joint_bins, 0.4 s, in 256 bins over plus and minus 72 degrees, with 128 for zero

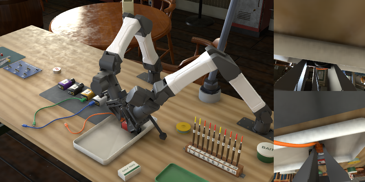R joints 13 24 98 52 60 -79, 422 -168 25, -3 51 -86, -100 -6 0, 15. L joints 39 38 84 23 58 -38, 427 -81 18, 4 -71 -70, 100 5 1, 44. Camera 1240 763 927, -60 -60 -53, -70 71 -2

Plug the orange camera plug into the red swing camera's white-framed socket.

128 128 128 128 128 128 16 128 128 127 129 128 128 114
